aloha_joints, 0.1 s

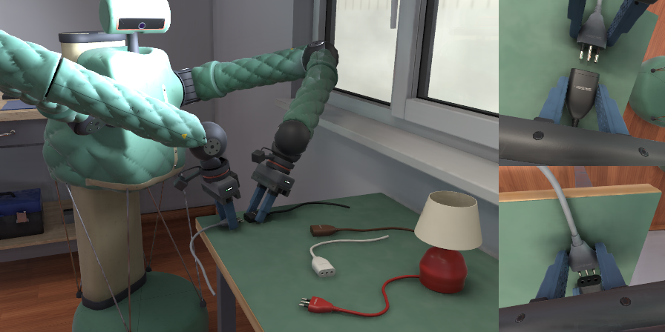R joints -39 123 28 125 105 -50 -11, 638 -324 834, 12 21 -97, -87 50 0, 34. L joints 105 9 -111 93 129 -51 127, 676 -259 835, -25 -42 -87, -86 50 0, 34. Torso joints 492. Camera 1217 -1206 1306, -48 82 -30, 86 51 0
[1.839, 0.160, -1.930, 1.631, 2.249, -0.894, 2.218, 0.31, -0.686, 2.144, 0.489, 2.183, 1.832, -0.866, -0.190, 0.31, 0.492]

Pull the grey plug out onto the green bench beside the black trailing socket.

[1.840, 0.157, -1.932, 1.629, 2.249, -0.895, 2.220, 0.00, -0.686, 2.143, 0.487, 2.184, 1.827, -0.863, -0.187, 0.22, 0.492]
